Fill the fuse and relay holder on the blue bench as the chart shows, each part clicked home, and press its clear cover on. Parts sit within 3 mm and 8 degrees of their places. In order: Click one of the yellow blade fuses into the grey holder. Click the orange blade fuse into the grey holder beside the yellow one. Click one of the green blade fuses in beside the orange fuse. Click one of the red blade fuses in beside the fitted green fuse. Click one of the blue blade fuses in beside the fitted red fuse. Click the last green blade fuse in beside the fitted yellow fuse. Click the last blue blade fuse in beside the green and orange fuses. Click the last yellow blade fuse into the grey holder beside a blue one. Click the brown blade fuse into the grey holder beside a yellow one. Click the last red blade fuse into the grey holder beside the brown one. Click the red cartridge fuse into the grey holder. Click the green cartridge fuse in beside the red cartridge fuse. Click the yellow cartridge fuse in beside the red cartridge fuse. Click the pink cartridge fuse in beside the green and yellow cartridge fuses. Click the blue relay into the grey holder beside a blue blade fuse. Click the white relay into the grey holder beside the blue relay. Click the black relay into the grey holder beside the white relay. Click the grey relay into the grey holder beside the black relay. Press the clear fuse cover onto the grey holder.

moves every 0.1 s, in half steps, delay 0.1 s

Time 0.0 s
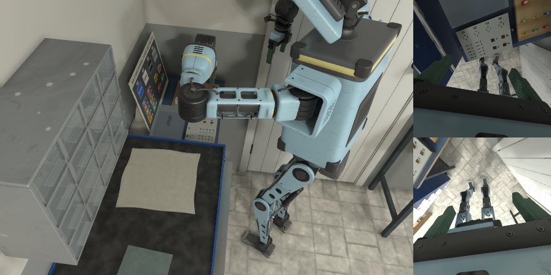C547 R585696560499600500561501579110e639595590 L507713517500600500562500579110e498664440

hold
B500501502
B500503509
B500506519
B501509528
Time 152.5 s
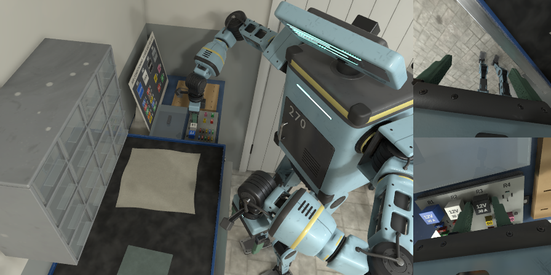C547 R498766528500600500512500599037e543670576 L538713358500600500460500592110e601664313

R496468506
R487468531
R479478555500500500503
R468488580
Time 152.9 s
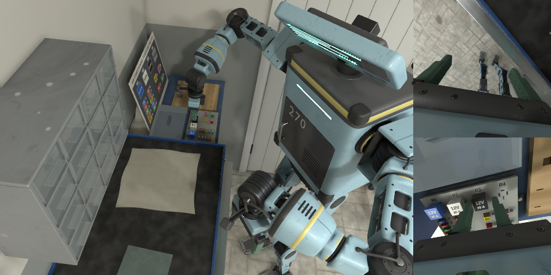C547 R496760532500600500512500599037e546666578 L538713358500600500460500592110e601664313

R462496594
R459500600
R459502600
R459500598
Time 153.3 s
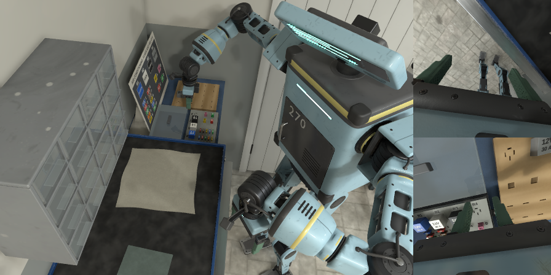C547 R488759552500600500512500599040e548663579 L538713358500600500460500592110e601664313

R459502598
R462506592502498500500
R466512584
R477520559
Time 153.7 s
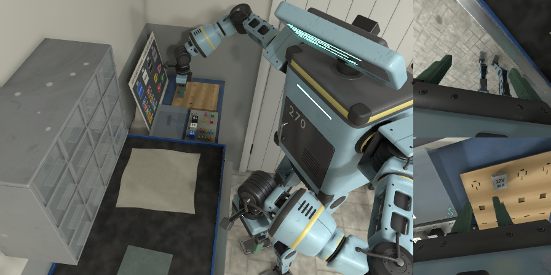C547 R480759572500600500511500599040e546666578 L538713358500600500460500592110e601664313

R486524535
R495516514
R498506504
R500502500
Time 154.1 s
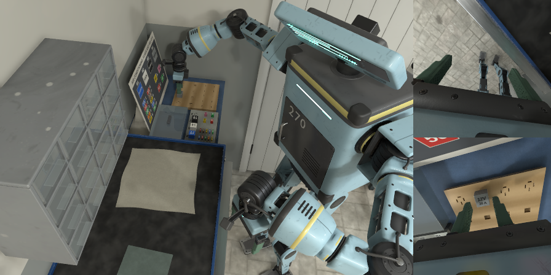C547 R478763579500600500511500599040e544669577 L538713358500600500460500592110e601664313

hold
hold
hold
R500514498
R500530498
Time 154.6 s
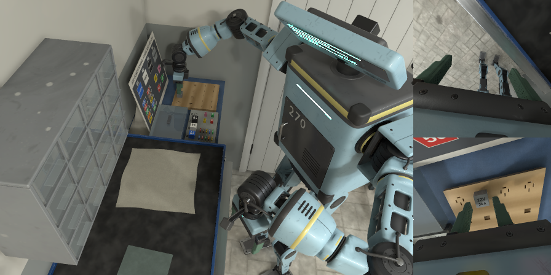C547 R478764579500600500511500599040e543669576 L538713358500600500460500592110e601664313

R500534500
R500524502
R502516500
R502508500
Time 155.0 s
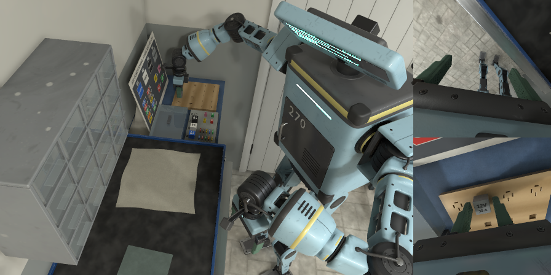C547 R478770579500600500511500599040e542673575 L538713358500600500460500592110e601664313

hold
hold
R500500500500500500460
hold
hold
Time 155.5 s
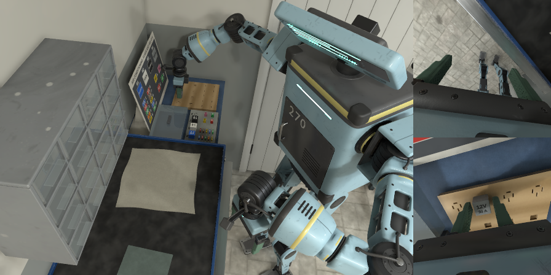C547 R478770579500600500511500599028e542673575 L538713358500600500460500592110e601664313

hold
hold
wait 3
R500480498
R504458494
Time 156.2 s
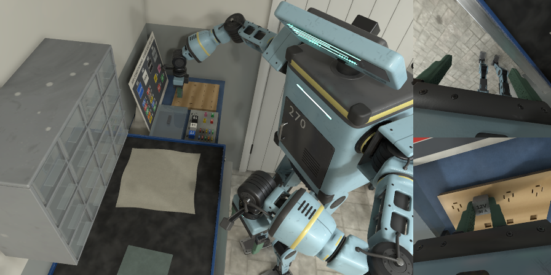C547 R478769579500600500511500599027e542672575 L538713358500600500460500592110e601664313

R517446471
R529450447
R542466426
R550484413
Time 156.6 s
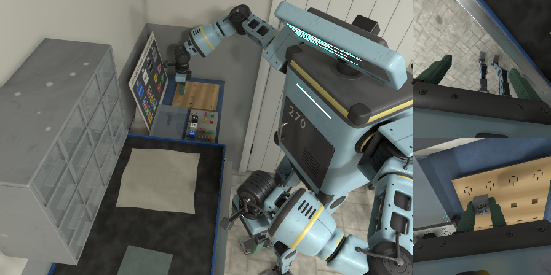C547 R483759569499600501511499599027e548663579 L538713358500600500460500592110e601664313

R553494405
R554498407
R550502413
R544506422
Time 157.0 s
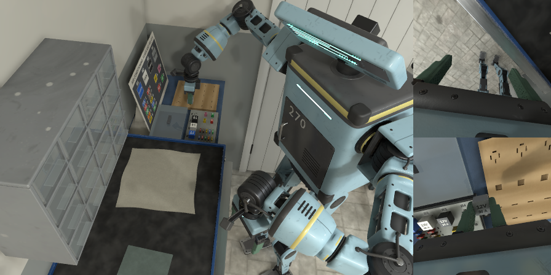C547 R494759549500600501511499599027e549659580 L538713358500600500460500592110e601664313

R533510442498502498500
R520514463
R509512482498500500500
hold
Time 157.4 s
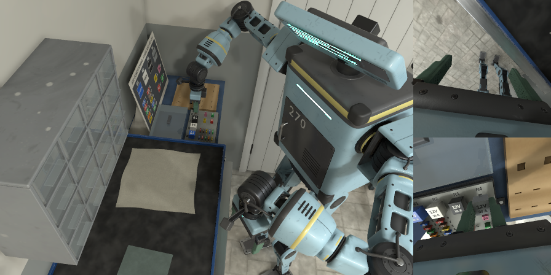C547 R499761540500600500512500599027e548662579 L538713358500600500460500592110e601664313

hold
hold
R500502502
R500506502
R500508500
